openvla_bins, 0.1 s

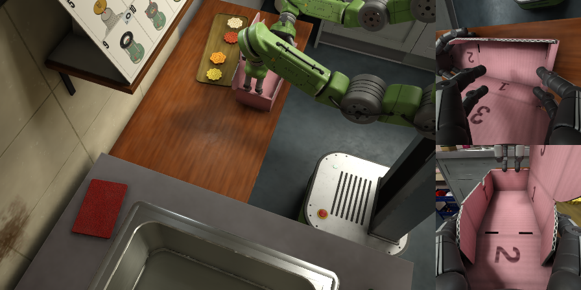R 192 -297 1338, -34 92 -21, -93 -30 19, 125, tips 18 -73 146, 18 68 147, -18 66 146, -18 -66 147. L 135 -222 1211, 16 16 97, -38 92 -9, 76, tips 19 50 146, 18 -42 147, -18 -41 147, -18 50 147. Base. Camera 1831, 0 -53 -85

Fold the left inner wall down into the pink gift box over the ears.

128 128 128 128 128 128 241 128 128 128 128 128 128 128 128 128 128 128 128 120 143 116 119 120 133 210 128 132 129 128 124 128 128 124 128 128 134 126 128 128 128
